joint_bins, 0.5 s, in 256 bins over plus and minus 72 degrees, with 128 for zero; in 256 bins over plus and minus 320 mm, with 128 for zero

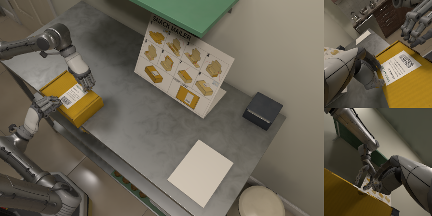R joints 16 24 -85 118 88 95 -97, 434 -27 966, 95 -9 -31, 31 -2 95, 16, tips 16 34 134, 25 66 136, 6 66 135, -11 67 132. L joints 42 19 -41 94 69 -81 -36, 574 -24 940, -5 0 -100, 9 100 0, 35, tips 14 -24 134, 25 -75 136, 6 -76 136, -11 -75 132. Torso joints 849. Base. Camera 244 -735 1872, 41 33 -85, 62 -79 0

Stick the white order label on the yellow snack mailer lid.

125 152 128 149 127 129 132 40 128 127 128 128 129 128 128 129 128 128 129 128 121 131 127 143 124 126 136 80 128 127 128 128 128 128 128 129 128 128 128 128 128 128 128 128
